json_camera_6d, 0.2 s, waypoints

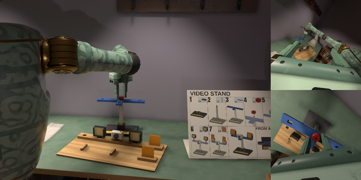R -73 29 1492, -1 96 27, 80 -15 58, 35. L -607 -195 1202, 97 4 22, 23 -13 -97, 110. Camera 626, 1 -96 -27
{"right": {"position": [-0.073, 0.029, 1.492], "rotation": [-0.599, -0.221, 0.769, 0.801, -0.149, 0.580], "gripper": 0.035}, "left": {"position": [-0.607, -0.195, 1.202], "rotation": [0.012, -0.991, 0.136, 0.227, -0.130, -0.965], "gripper": 0.110}}

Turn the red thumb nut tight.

{"right": {"position": [-0.072, 0.028, 1.491], "rotation": [-0.599, -0.221, 0.770, 0.801, -0.149, 0.580], "gripper": 0.021}, "left": {"position": [-0.607, -0.195, 1.202], "rotation": [0.012, -0.991, 0.136, 0.227, -0.129, -0.965], "gripper": 0.110}}
